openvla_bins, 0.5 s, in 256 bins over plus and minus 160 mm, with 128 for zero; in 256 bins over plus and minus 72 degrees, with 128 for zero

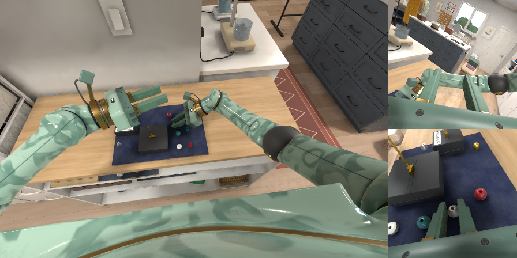R -83 -26 711, -81 39 43, -15 -85 50, 19. L -89 -88 419, 87 -39 30, 48 60 -64, 38. Base. Camera 621, 0 -52 -86

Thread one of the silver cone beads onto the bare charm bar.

131 111 81 103 128 158 39 110 150 157 163 134 115 89 128 128 128
